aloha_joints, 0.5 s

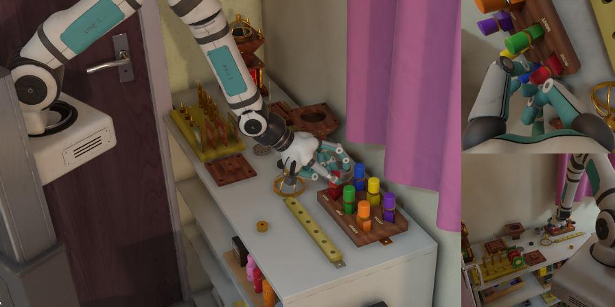R joints 39 49 113 9 -27 -112, 539 -414 88, 50 -50 -71, 52 83 -22, 30, tips 0 -26 147, -22 7 87, -9 -14 111, -15 22 147, -39 -13 146. Torso joints 766. Base. Camera -594 -1286 1115, 57 61 -55, 69 -72 -8
[0.686, 0.848, 1.971, 0.160, -0.465, -1.956, 0.19, 0.000, -0.026, 0.147, -0.022, 0.007, 0.087, -0.009, -0.014, 0.111, -0.015, 0.022, 0.147, -0.039, -0.013, 0.146, 0.766, 0.000, 0.000, 0.000]

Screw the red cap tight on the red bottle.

[0.686, 0.847, 1.971, 0.161, -0.465, -1.956, 0.04, 0.000, -0.010, 0.145, -0.020, 0.007, 0.093, -0.012, -0.016, 0.105, -0.005, 0.005, 0.143, -0.039, -0.013, 0.146, 0.766, 0.000, 0.000, 0.000]
